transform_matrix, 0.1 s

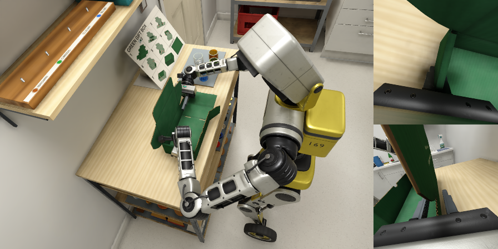R 518 -117 928, 1 98 -21, 100 -1 0, 33. L 451 110 870, 24 0 -97, -1 -100 -1, 9. Base. Camera 120 565 1892, 28 -50 -82, -94 -31 -13
right matrix: 0.001 1.000 0.011 0.518 0.211 -0.011 0.977 -0.117 0.978 0.001 -0.211 0.928; gripper: 0.033
left matrix: 0.970 -0.008 0.245 0.451 -0.009 -1.000 0.003 0.110 0.245 -0.005 -0.970 0.870; gripper: 0.009
base: 0.000 0.000 0.000

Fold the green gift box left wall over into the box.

right matrix: 0.005 1.000 0.011 0.518 0.208 -0.011 0.978 -0.123 0.978 -0.003 -0.208 0.927; gripper: 0.041
left matrix: 0.970 -0.008 0.245 0.452 -0.009 -1.000 0.001 0.111 0.245 -0.003 -0.970 0.867; gripper: 0.000
